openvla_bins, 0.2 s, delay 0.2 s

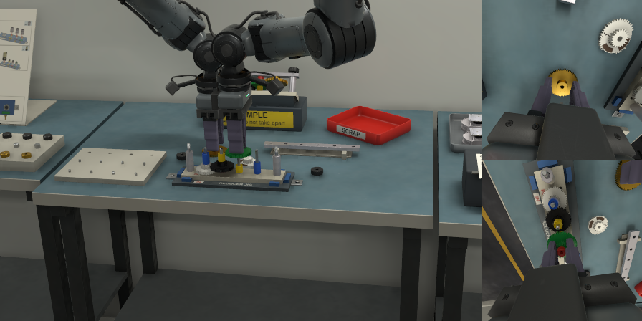R -6 -32 1637, 5 92 39, 21 -39 90, 18. L -59 -42 1808, 4 92 39, -21 39 -90, 34. Base. Camera 693, -4 -92 -39

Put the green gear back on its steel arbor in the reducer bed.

128 132 130 128 128 128 0 128 129 129 128 128 128 92 128 128 128
